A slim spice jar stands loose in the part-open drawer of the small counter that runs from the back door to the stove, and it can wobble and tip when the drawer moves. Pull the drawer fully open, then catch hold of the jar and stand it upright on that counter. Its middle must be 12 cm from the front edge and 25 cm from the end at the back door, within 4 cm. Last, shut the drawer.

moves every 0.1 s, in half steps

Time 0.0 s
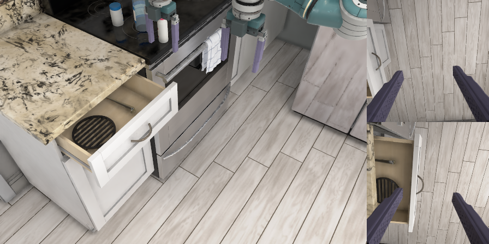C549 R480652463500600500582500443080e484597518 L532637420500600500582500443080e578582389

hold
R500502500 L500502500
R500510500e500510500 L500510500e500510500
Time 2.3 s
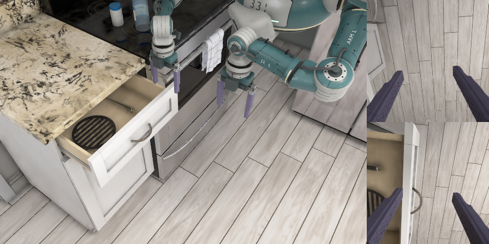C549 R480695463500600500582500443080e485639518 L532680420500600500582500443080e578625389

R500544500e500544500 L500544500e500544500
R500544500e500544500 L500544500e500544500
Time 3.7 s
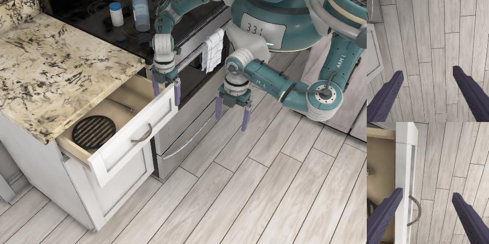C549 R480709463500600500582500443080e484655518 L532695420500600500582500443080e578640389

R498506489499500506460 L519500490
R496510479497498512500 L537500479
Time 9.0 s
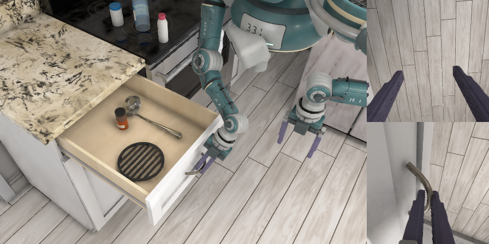C549 R508740407456589490576532444009e515666460 L576695395500600500582500443080e630631384

R512504492e509496494
R512504492e511496494
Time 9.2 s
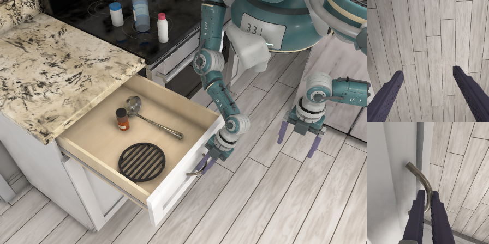C549 R509740406455589490576532444009e516665459 L576695395500600500582500443080e630631384

R512504492
R514504491
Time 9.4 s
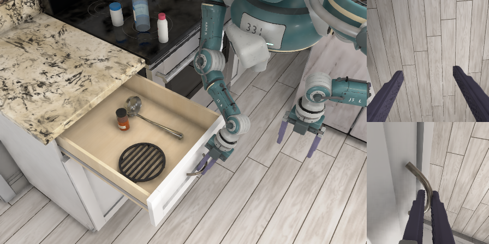C549 R509740406455589490576532444009e517665459 L576695395500600500582500443080e630631384

R502502498
hold
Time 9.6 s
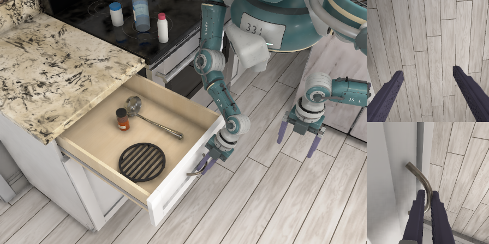C549 R509740406455589490576532444009e517665459 L576695395500600500582500443080e630631384

hold
hold
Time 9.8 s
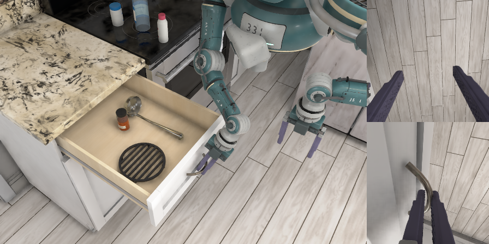C549 R509740406455589490576532444009e516665459 L576695395500600500582500443080e630631384

hold
hold
R500500500500500500500
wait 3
R500500500500500500519
hold
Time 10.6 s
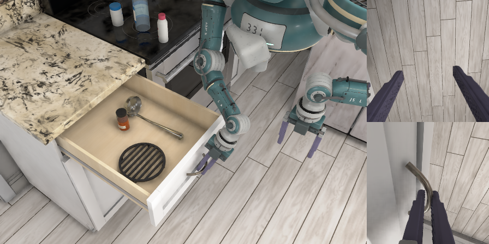C549 R509740406455589490576532444009e516665459 L576695395500600500582500443080e630631384

hold
hold
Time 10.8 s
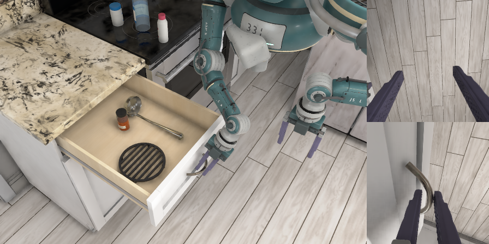C549 R509740406455589490576532444023e516665459 L576695395500600500582500443080e630631384

hold
hold
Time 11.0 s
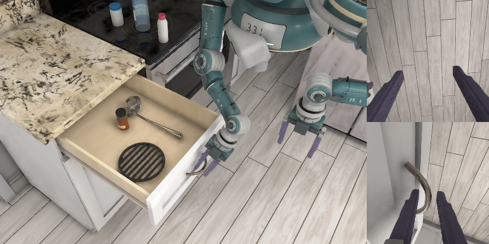C549 R509740406455589490576532444028e516665459 L576695395500600500582500443080e630631384

R502498500
R506492499500500498500
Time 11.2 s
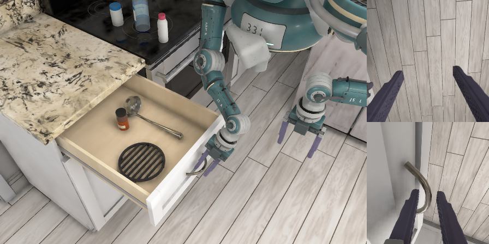C549 R509740406455589490576532444028e516665459 L576695395500600500582500443080e630631384

R514480501498500498500
R522462503498502500500
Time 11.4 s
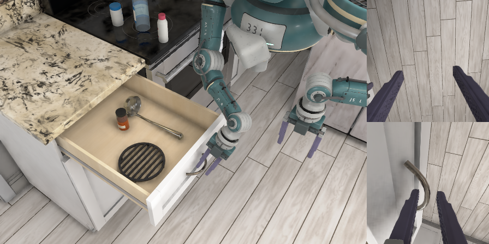C549 R511737406456589489577531444028e516666460 L576695395500600500582500443080e630631384

R524444503498508500500
R518428500498520502500
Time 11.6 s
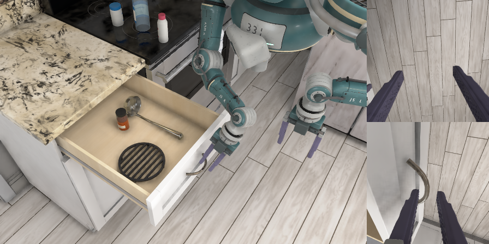C549 R513731406456589490575530441028e515666461 L576695395500600500582500443080e630631384

R506420499495530503500
R493426503495536505500
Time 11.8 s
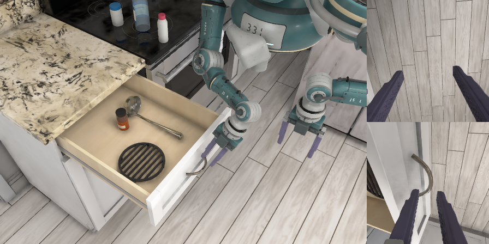C549 R514723406454589494567530432028e515665459 L576695395500600500582500443080e630631384

R482436506493538505500
R473448513493538505500
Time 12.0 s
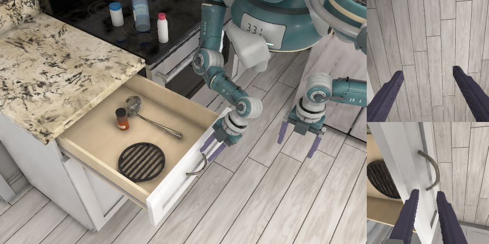C549 R512717407452588497557529423028e515664458 L576695395500600500582500443080e630631384

R466456517493538505529
R460468522493538505500e502508509
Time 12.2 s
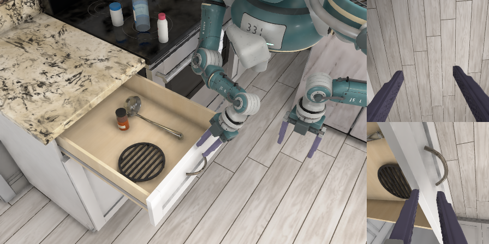C549 R508712409451587502546527416028e514664458 L576695395500600500582500443080e630631384

R455476527493536505500e541524527
R447486540495536505500e552530536
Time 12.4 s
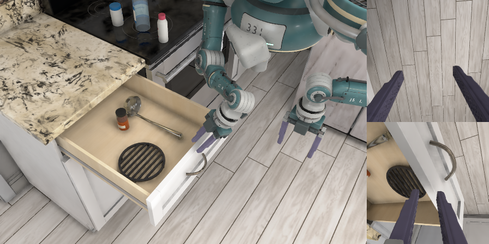C549 R504710412451587505535525410032e517666460 L576695395500600500582500443080e630631384

R436494550497538505500e534524534
R429498552494540507500e508518528
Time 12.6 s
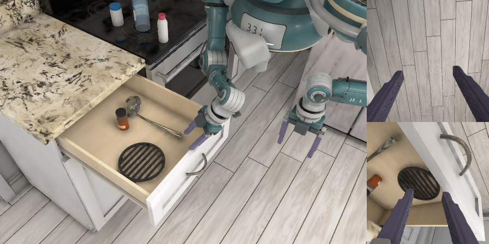C549 R497710417451586511522524406050e521669464 L576695395500600500582500443080e630631384

R429502552492538507500e492514527
R432506551492538507500
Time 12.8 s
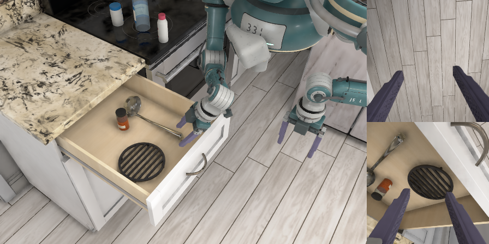C549 R490710422451586515509522403057e520670467 L576695395500600500582500443080e630631384

R432510551492538507500
R434512551492538507500e498508518
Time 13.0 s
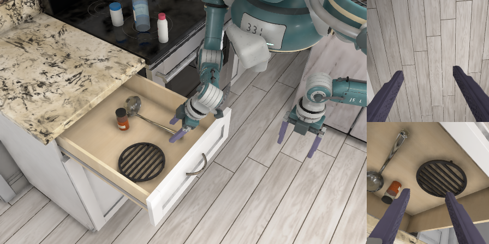C549 R483711427452585519495519402057e518671469 L576695395500600500582500443080e630631384

R434514551493538505500e507508514
R436518552493538505500e502506511
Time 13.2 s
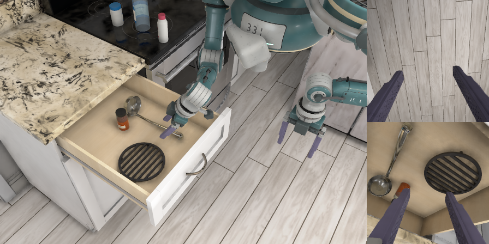C549 R477713432454585524482517403057e519672471 L576695395500600500582500443080e630631384

R436518550492538507500
R436518550492538507500
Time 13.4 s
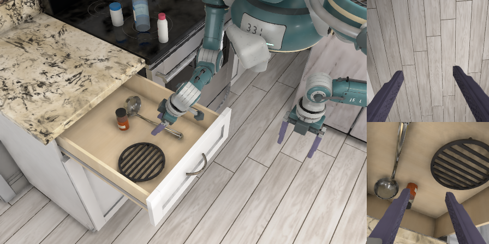C549 R470715438455585528468514406057e518672472 L576695395500600500582500443080e630631384

R436518550493538505500
R437518548493538505500
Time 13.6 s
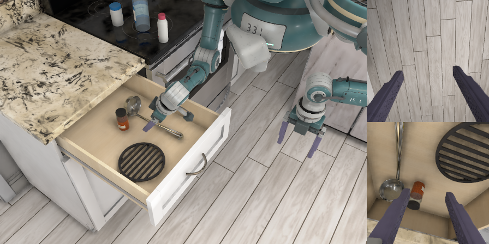C549 R464716443458585531456511411057e515672473 L576695395500600500582500443080e631631384

R439518548493538505500
R439520548492538507500
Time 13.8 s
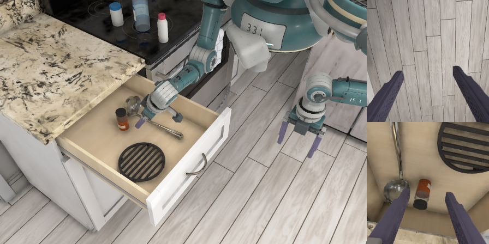C549 R457718448461586535444508418057e512672473 L576695395500600500582500443080e631631384

R439520548492536507500
R439520548493536505500
